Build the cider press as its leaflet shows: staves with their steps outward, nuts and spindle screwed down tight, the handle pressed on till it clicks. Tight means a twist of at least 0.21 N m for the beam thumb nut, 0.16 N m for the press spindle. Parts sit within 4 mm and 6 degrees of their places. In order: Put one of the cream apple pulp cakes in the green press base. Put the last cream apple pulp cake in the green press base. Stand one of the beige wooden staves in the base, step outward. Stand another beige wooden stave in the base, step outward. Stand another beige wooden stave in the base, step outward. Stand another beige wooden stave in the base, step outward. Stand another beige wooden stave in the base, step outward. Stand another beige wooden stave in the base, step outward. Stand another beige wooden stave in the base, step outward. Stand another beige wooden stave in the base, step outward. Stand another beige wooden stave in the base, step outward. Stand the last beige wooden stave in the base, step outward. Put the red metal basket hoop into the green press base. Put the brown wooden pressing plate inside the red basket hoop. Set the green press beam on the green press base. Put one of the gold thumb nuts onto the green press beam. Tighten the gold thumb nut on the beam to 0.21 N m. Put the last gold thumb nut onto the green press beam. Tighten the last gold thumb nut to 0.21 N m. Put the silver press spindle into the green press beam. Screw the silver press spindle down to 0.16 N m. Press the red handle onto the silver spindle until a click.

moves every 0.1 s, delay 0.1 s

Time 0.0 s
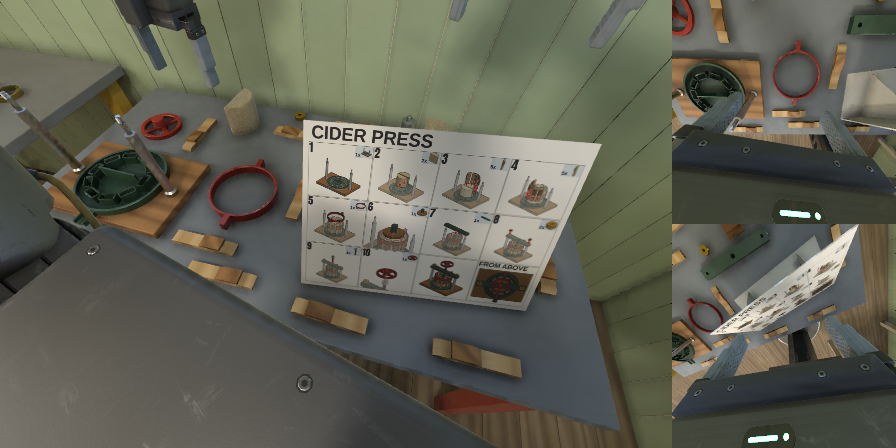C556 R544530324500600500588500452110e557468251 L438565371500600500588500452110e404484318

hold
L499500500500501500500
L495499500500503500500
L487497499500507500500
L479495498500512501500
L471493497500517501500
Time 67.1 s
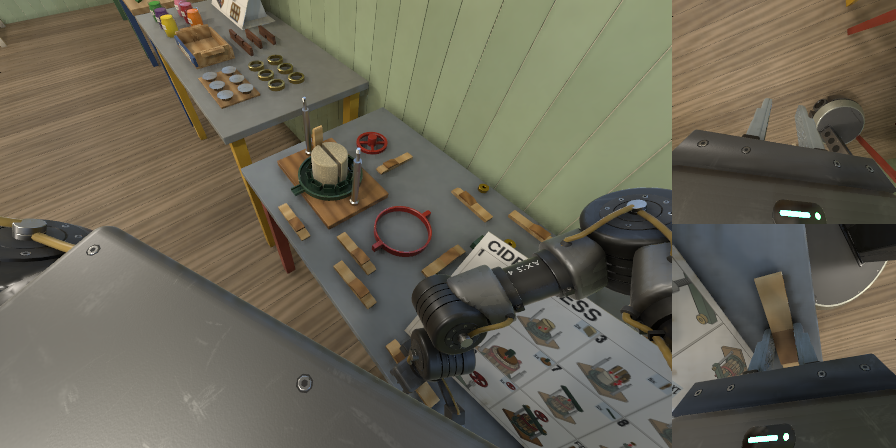C556 R541672271500600500415500447027e590573292 L316597317499600508600500507034e359513267

R495467508504499502500 L548508513501508492500
R485459524510497505500 L565511518501511489500
R474465538515496507500 L566511517501511489500
R467473550517495508500 L566511517501511489500
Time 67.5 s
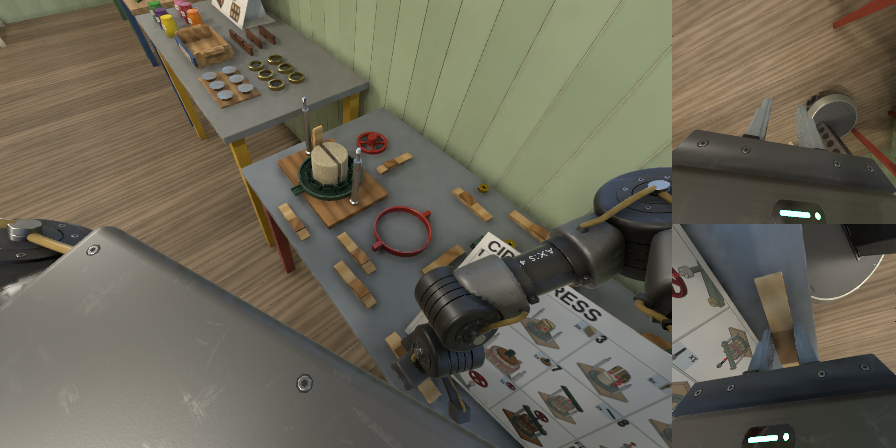C556 R539662275497600505416501446027e590565294 L330600321508599509600492499034e359514265

R463479555518495509500e493487503 L567511518501511489500
R462483557518495509500 L567511517501511489500
R461484558519495509500 L567510517501512488500
R462483557519494508500 L567510516501512489500
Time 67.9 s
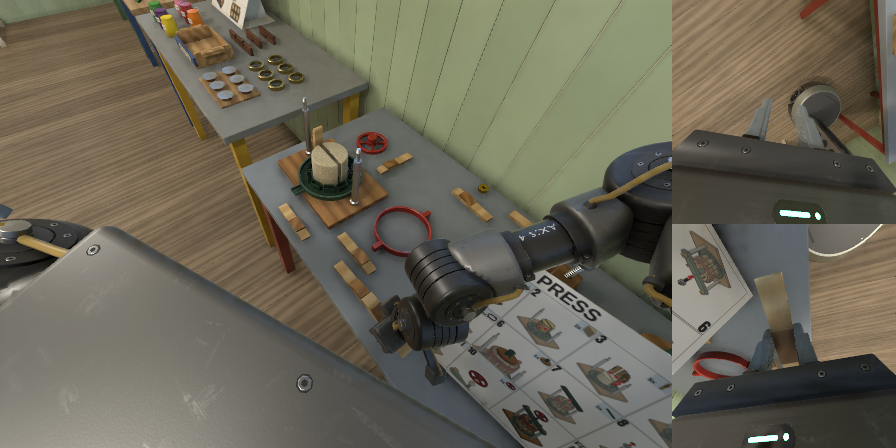C556 R524653297485594530420506441027e587560296 L358605328524597507596478483034e357520265

R463482555519494508500 L566509516501512489500
R463480555520494507500e498507501 L566509516501512490500
R463480555520494507500e495506500 L566508516500512490500
R462477556520495506500e491507501 L567508516500512490500
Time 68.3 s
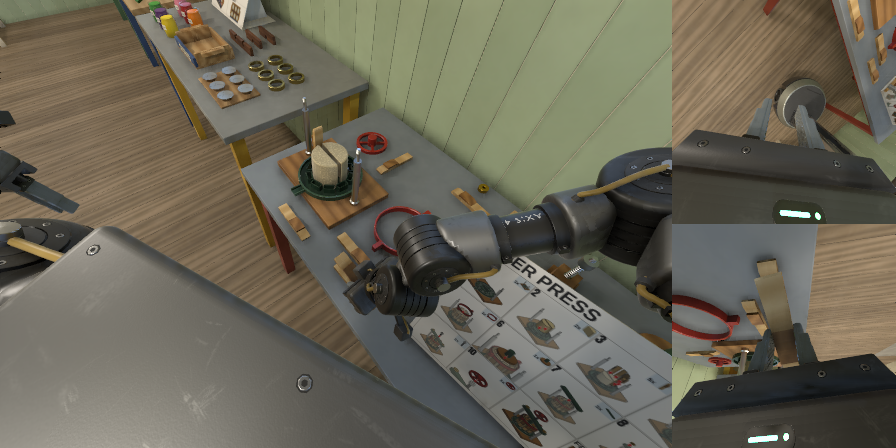C556 R510646319473582550424514437027e585562296 L383608334537593504588466468034e355527272

R463476556520495505500e489507501 L567507516500512490500
R464475555521496504500e485504503 L566506516501512490500
R467476550520497504500e482499504 L566505515500512491500
R478483533513498503500e487498503 L565504514500512492500
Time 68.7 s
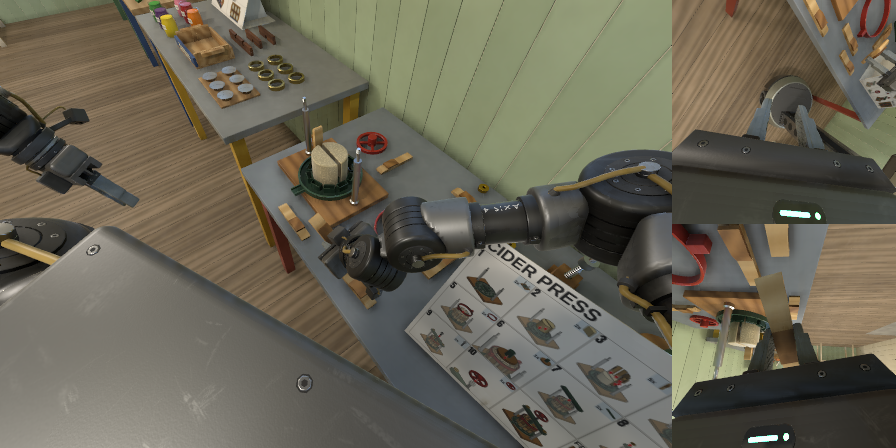C556 R498638337466568565426524437027e581563297 L405610339547588498579457456034e354533282

R490492514506499501500e493500501 L566503514499513493500
L565502514499513493500
L566501514499513494500
L565501513499513494500
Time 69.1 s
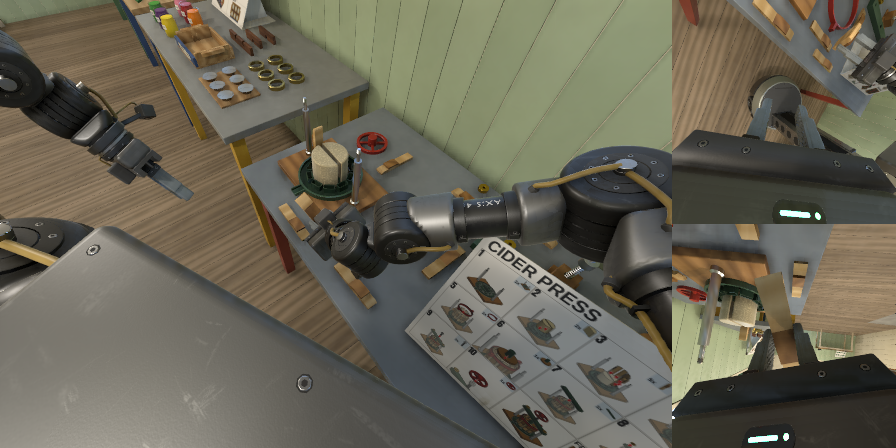C556 R492634346464559572427530439027e577563298 L430612344554583488566449444034e358542301

R500500500 L565500513499513494500
L565500513500513494500
L564500513500513495500
L564500512500513495500
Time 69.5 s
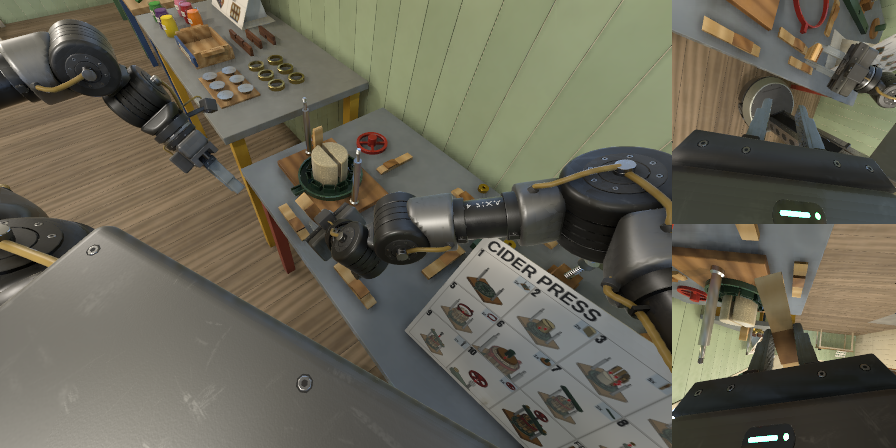C556 R492634346464559572427530439027e577563298 L454612349557579477551444435034e369553322

L561500511500512495500e547521547
L541500507500508497500e532510528
L518500503
hold
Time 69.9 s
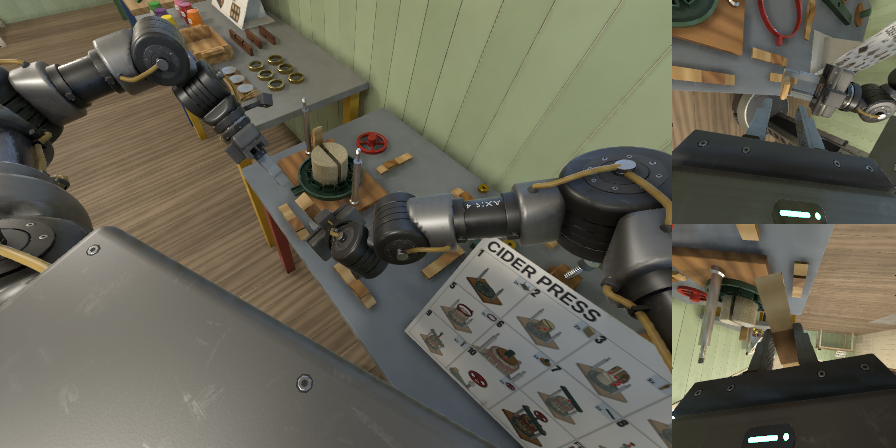C556 R492634345464559572427530439027e577563297 L476613353558575468537441428034e385562339

hold
hold
hold
hold
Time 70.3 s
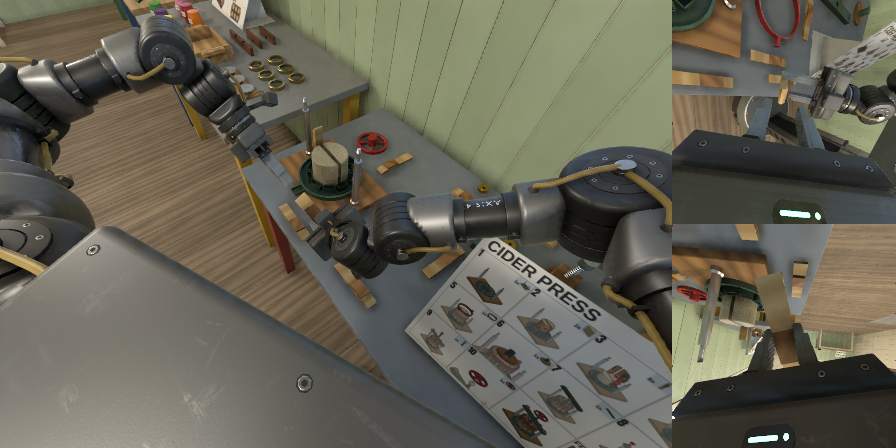C556 R492634346464559572427530439027e577563298 L477612353558575468537441428034e386561340

R501501500 L500500501
hold
hold
hold
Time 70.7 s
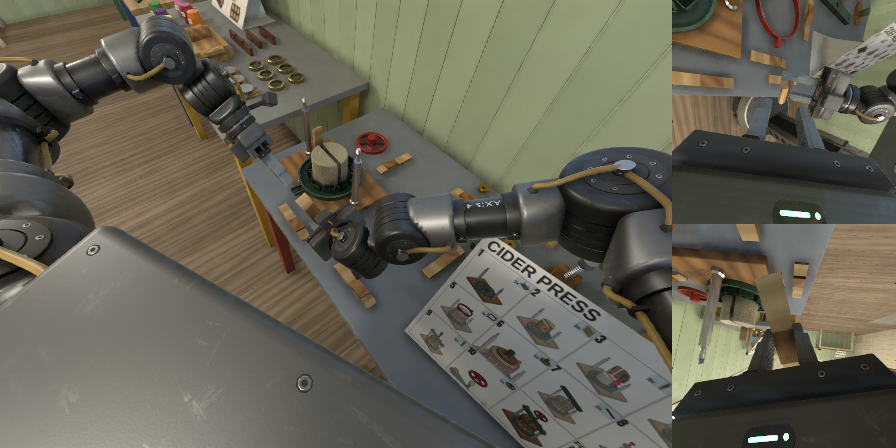C556 R492634346464559572427530439027e577563298 L477613354558575468537441428034e386562340

L508511495
L515522490501500499500
L519528487
L518524490
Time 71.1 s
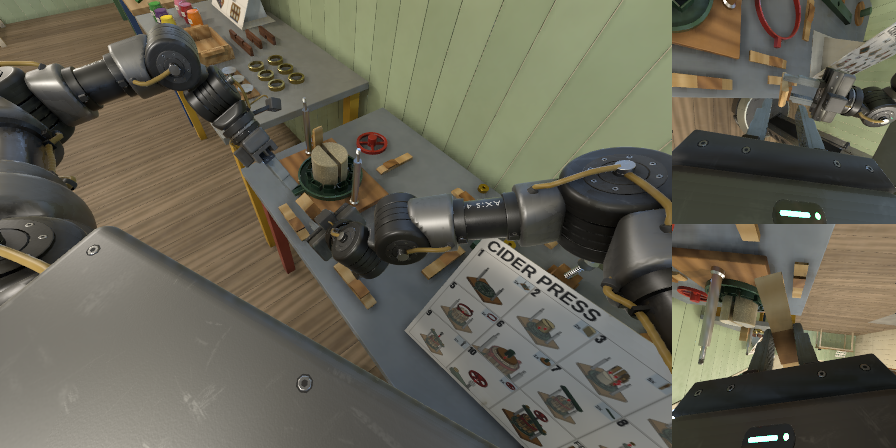C556 R492635346464559572427530439027e577563298 L479616352558575468537441428034e387563340

L515519492500499500500
L511514494
L506508496
hold
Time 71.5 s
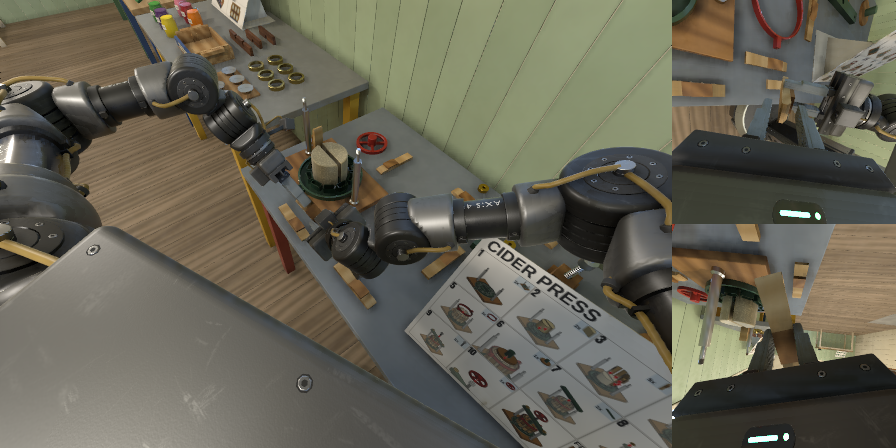C556 R492635346464559572427530439027e577563298 L485624349558575469537441428034e390568341

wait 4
L500499500
hold
hold
L500500500500500500466
hold
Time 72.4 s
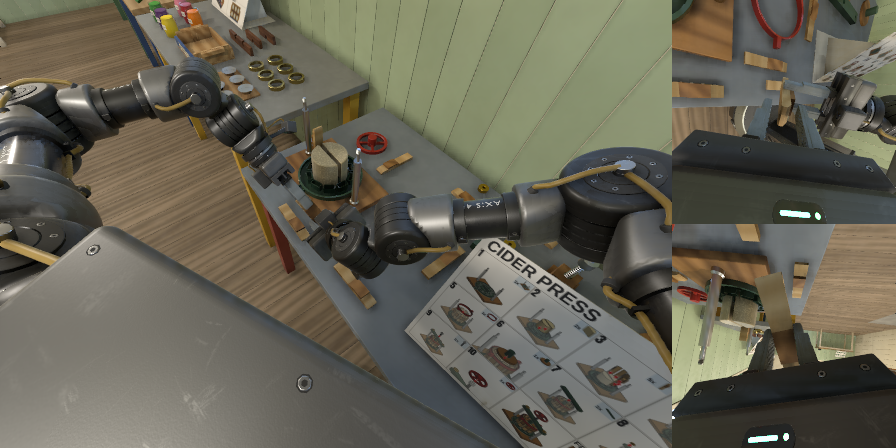C556 R492635346464559572427530439027e577563298 L485625349558575469537441428034e390569342

hold
hold
hold
hold
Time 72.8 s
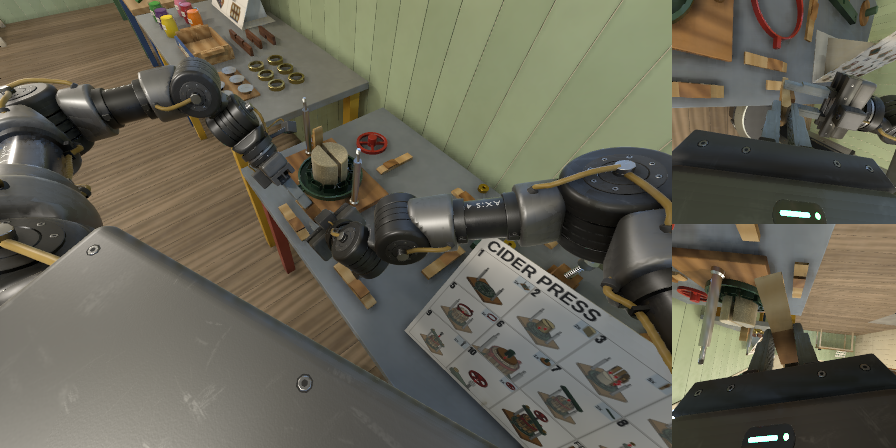C556 R492635346464559572427530439027e577563298 L485625349558575469537441428011e390569342

hold
hold
R500499500500500500519
hold
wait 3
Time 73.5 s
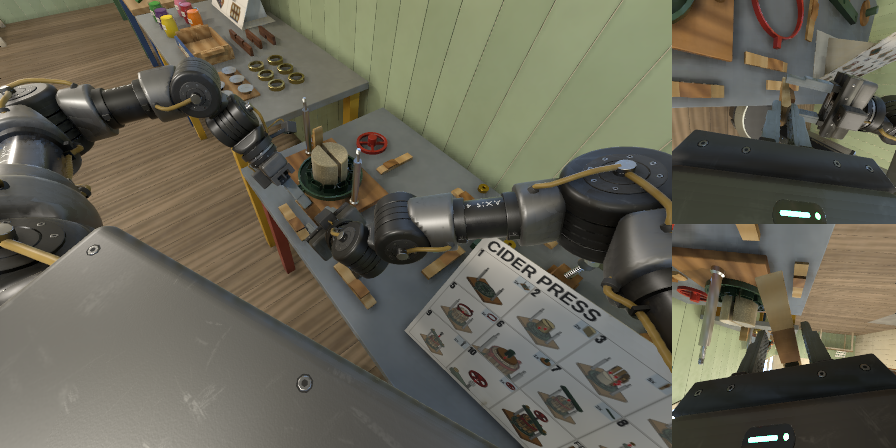C556 R492634346464559572427530439046e577563298 L485625349558575469537441428011e390569342

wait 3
R500500499
hold
hold
R505491490 L495507510502504500500
R509485482 L489514521505510499500
R508486484 L487514528510520498500
R504494493 L488509529515528497500
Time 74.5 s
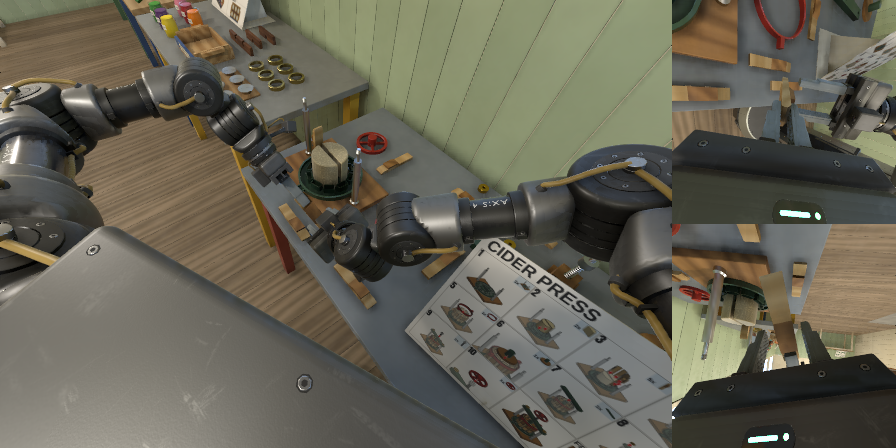C556 R494631341464559572427530439046e580561297 L483628354556576467530444423011e393569344

L490503529518533497500e527482521
L490500530518535498500e530471521
L491496532519536498500e533463523
L491494533519536498500e534461520
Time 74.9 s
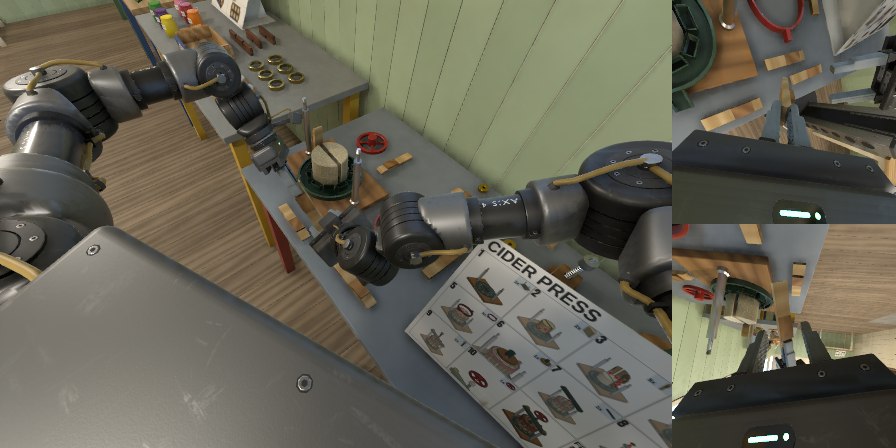C556 R494630341464559572427530439046e581561297 L479630363547580463497460409011e401564349

L491493534519535498500e533459516
L491492535518535499500e536458515
L491491536519535499500e534464511
L492489537519535499500e532471509
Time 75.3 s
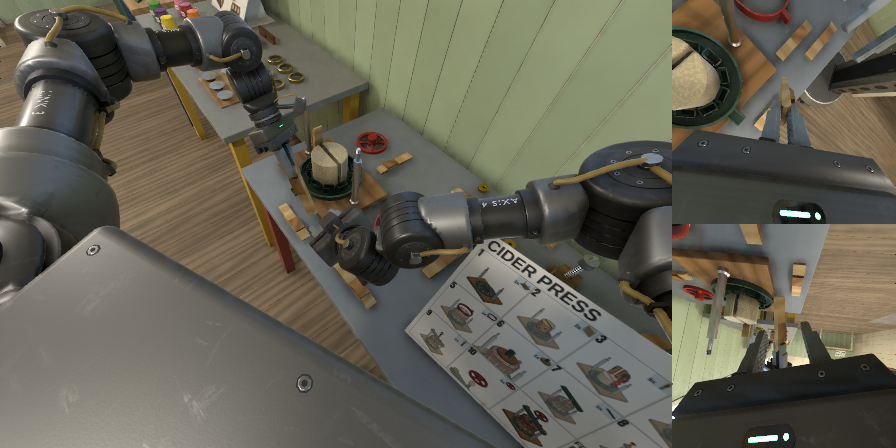C556 R494630341464560572427530439046e580561297 L476627376532588465454482413011e413549356

L492489537518534500500e530475506
L492488538517535501500
L493487540517536502500
L495485540515536504500
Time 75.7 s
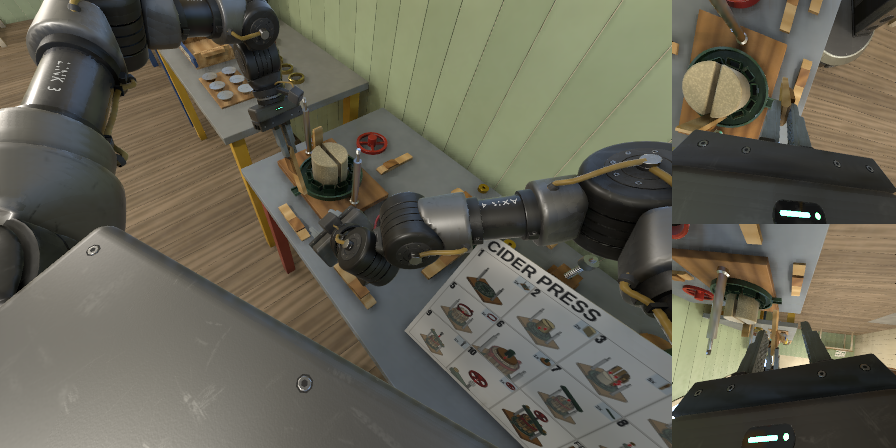C556 R494630341464560572427530439046e581561297 L472622392517595476416502446011e429536359

L497484539514536505500
L499484538513536506500
L504487538512537505500
L509492535511537504500
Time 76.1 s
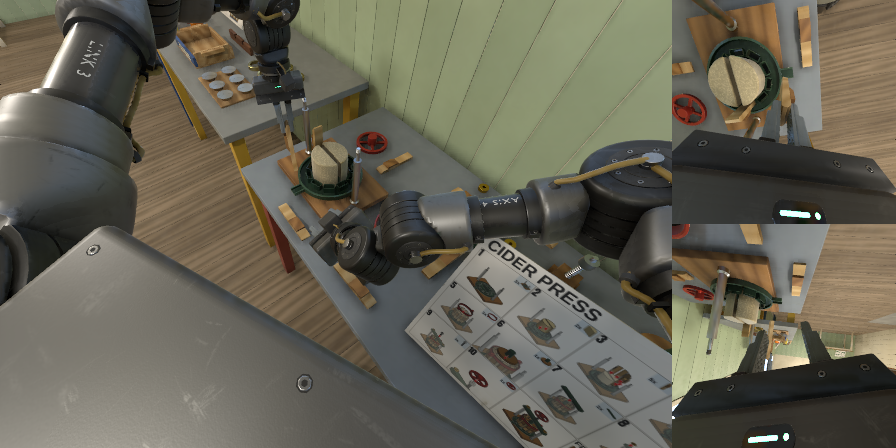C556 R494630341464559572427530439046e580561297 L471617405505599487401503485011e441531360

L515506527509533501500e528511502
L519520518507527499500e519520503
L515530508503516498500e510526504
L509531502501507499500e503524504
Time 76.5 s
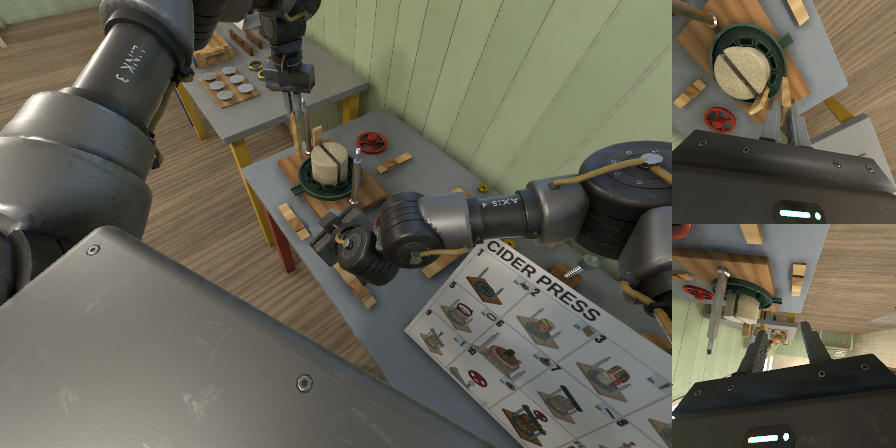C556 R494630341464559572427530439046e580561298 L475618417499600498404500528011e454534360

R500499500 L504521499
hold
hold
hold
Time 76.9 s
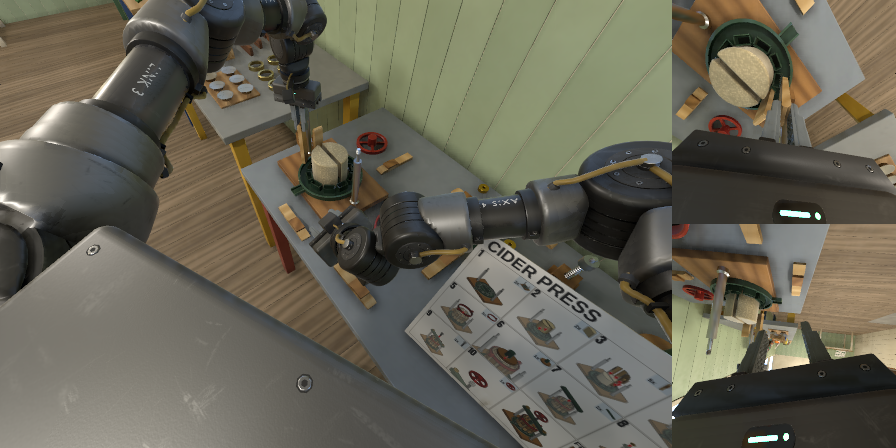C556 R494630341464560572427530439046e580561297 L478626417500600499406500534011e456541361

hold
L504502500
L509505499500501500500
L511508498
